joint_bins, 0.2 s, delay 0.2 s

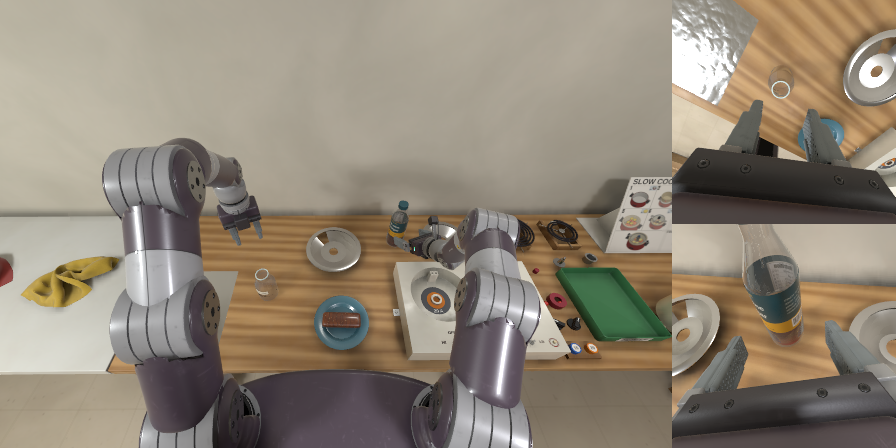R joints 20 65 19 75 126 42 20, 638 -270 114, 77 30 -57, 36 -93 -1, 94. L joints 8 35 3 93 0 48 -164, 501 246 292, 0 0 -100, 40 -92 0, 50. Torso joints 876. Base. Head 0 49. Camera 22 -1 889, 66 0 -75, 0 -100 0

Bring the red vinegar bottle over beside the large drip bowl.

121 162 112 93 121 118 146 255 128 128 128 129 128 128 128 136 128 128 128 128 128 128
